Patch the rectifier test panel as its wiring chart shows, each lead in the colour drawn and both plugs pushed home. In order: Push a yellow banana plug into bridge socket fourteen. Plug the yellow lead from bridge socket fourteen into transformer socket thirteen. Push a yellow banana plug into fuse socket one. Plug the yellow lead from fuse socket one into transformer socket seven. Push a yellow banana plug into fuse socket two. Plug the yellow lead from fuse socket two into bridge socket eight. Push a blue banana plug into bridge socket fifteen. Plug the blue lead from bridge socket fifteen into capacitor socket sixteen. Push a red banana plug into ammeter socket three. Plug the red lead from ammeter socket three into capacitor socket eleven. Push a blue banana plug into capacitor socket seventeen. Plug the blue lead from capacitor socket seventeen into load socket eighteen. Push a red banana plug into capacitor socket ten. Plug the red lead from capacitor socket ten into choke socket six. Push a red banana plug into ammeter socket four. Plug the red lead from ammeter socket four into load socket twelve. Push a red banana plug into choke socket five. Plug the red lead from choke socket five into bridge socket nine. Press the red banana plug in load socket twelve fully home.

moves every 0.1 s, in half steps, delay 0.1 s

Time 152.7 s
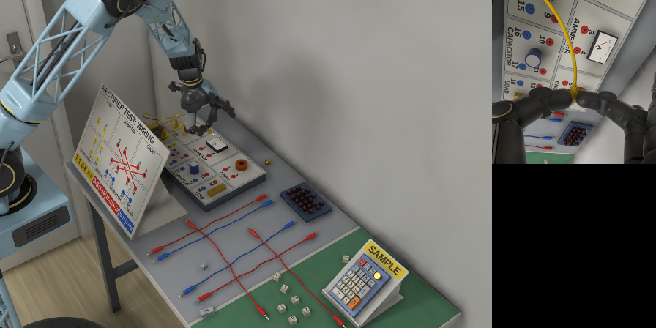C541 R471793637513599506558487580003t500486658i530606671m500512661r470592678e435641556

R451420551518498535500t500515489i500501499m500477485r500502499e544516420
R450436549519498538500t500517488m500475483r500504499
R454456542521498537500t500518486i500505497m500472480r500503499
R461478529521500532500t500519486m500471479
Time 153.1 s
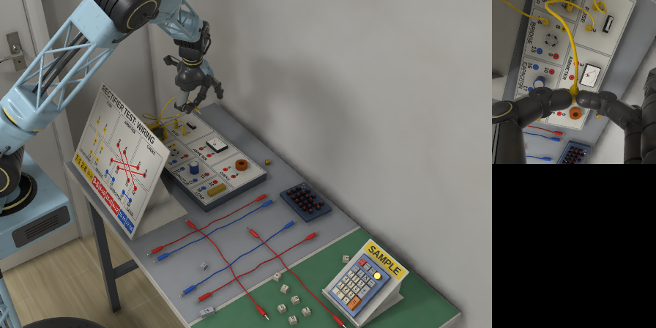C541 R461779647490598518559491580003t500486658i530602674m500512661r470593677e444645543

R475494517516500522500
R484504509511500516500
R485510508510500514500t500518487m500473481
R487510506511500512500t500515489i500499501m500477485r500497501
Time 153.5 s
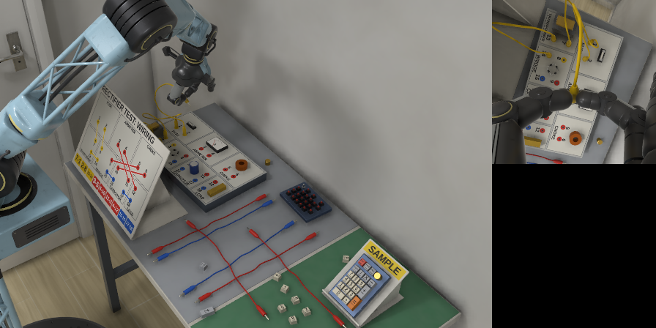C541 R455777651477593527560492579003t500486658i530607671m500512661r470594677e451651537

R486510504509500511500t500512491i500497502m500482489r500494502
R481512506512500515500t500509493i500498501m500486492r500496501
R471522511520500523500i500500499r500501500
R465532516524498529500t500510493i500502499m500485491
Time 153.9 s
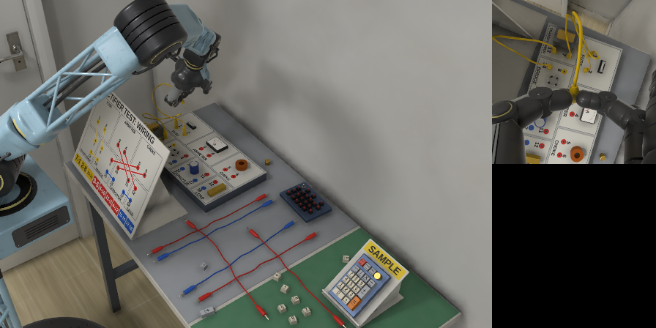C541 R451780652469589534561491579003t500486658i530604673m500512661r470589678e458659531

R463536515527498532500t500512492i500505497m500482489r500504499
R465546516528500530500t500514490m500479486r500502499e567620451
R473564510528500530500t500516489m500476484e560626461
R481584506528500529500t500518487m500473481r500501499e553630474
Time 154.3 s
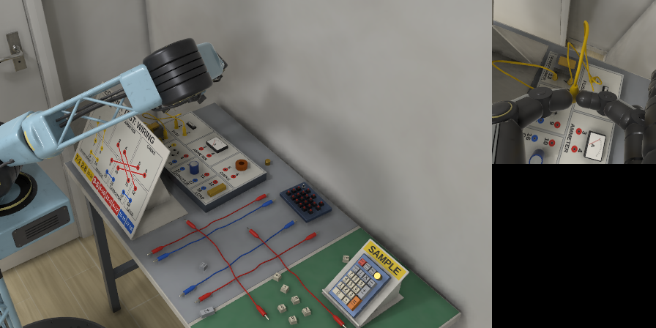C541 R444787656452573548562490578003t500486658i530606671m500513661r470593677e471682522

R489602503527500528500t500519486m500471479e549638480
R494602500522502522500e541636486
R496594501516502516500
R497580501509502510500
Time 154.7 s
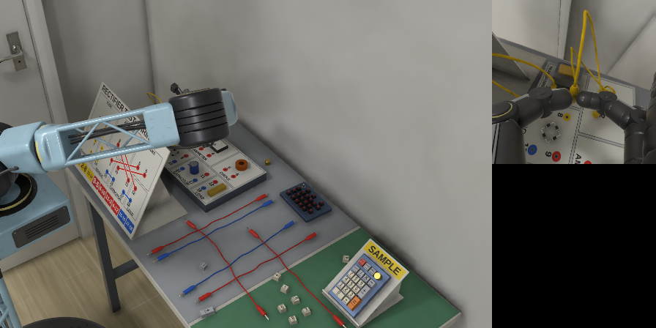C541 R441806657440555559564488576003t500486658i530607671m500513661r470594676e479708519

R498568499t500518487m500472481
R498548499t500516488m500475483r500499501
Rt500513490i500499500m500480487r500498501
R500506500t500511494m500482490r500497501
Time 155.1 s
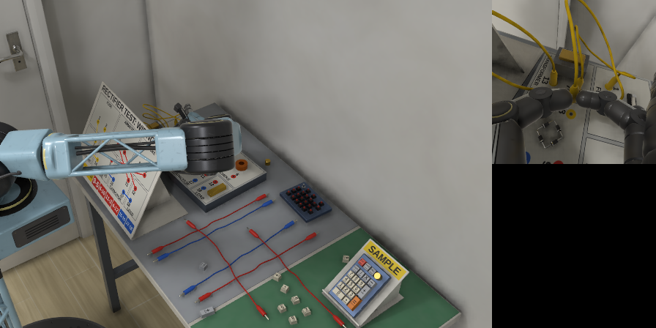C541 R441818657439551561565488575003t500486658i530607671m500513661r470594677e481718519

Rt500510494m500484490r500499500
R500500500i500496502r500501500
Ri500494503r500502499
hold
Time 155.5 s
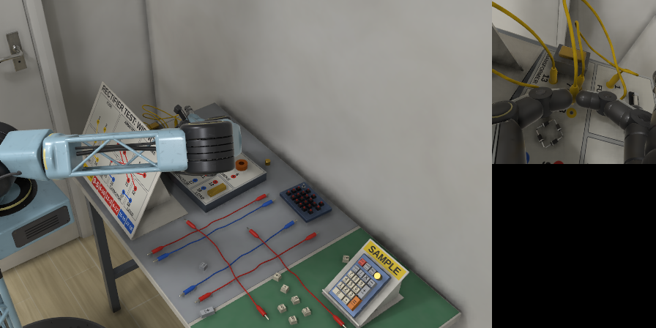C541 R441818657439551561565488575003t500486658i530604672m500512661r470593677e481718519

Ri500495502
Ri500496502r500501500
R501500498i500496502
R506504496503500503500
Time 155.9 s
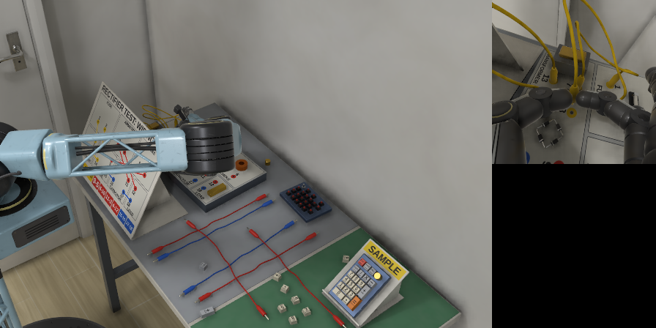C541 R441818657439551561565488575003t500486658i530597675m500512661r470594676e481718519

R511508493505500504500
R513510494507500504500
R510510495505500504500
R506510496
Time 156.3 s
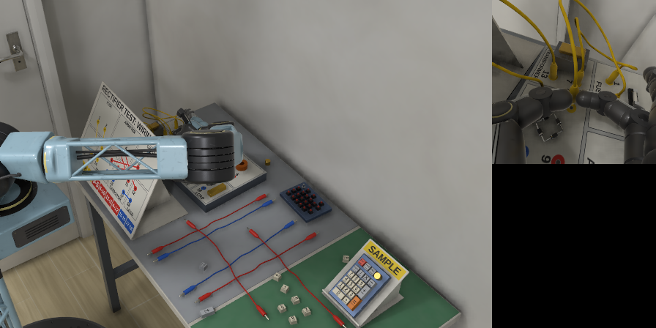C541 R443820656438547562565487575003t500486658i530596676m500512661r470594677e481724516

R503510499
R500510500
R499510502
hold
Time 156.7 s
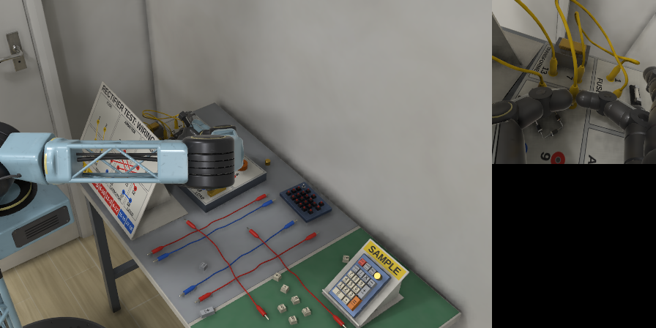C541 R443822655438547562565487575003t500486658i530596676m500512661r470594677e481726516

Ri500498500
Rt500512493i500499500m500481488
Rt500514491m500478485
Rt500516490m500475483
R501502503497500495500t500518488m500471479
